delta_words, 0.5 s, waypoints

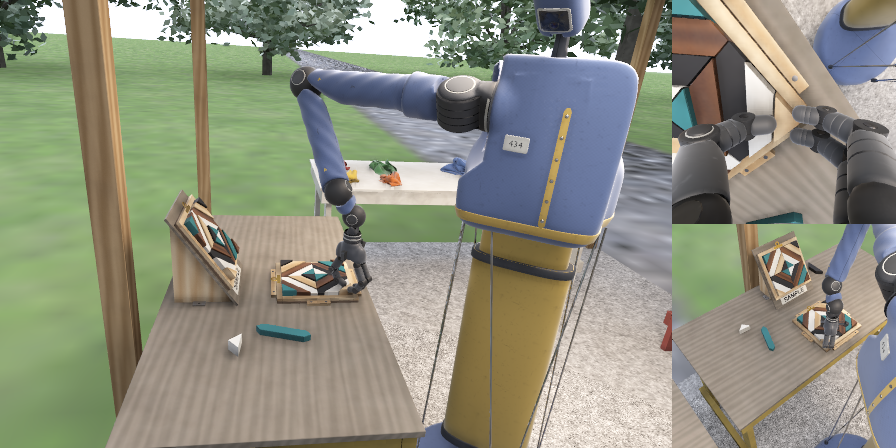R 90 781 1449, 0 100 0, 81 0 -59, 17, tips 0 -20 158, 15 19 160, -15 19 160. Base. Camera 1659, 2 35 94, 100 -6 0

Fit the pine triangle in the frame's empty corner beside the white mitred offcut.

R left 1 up 19 away 3 tipaway 0 open 9t500495500i500505500m500505500 B500500500
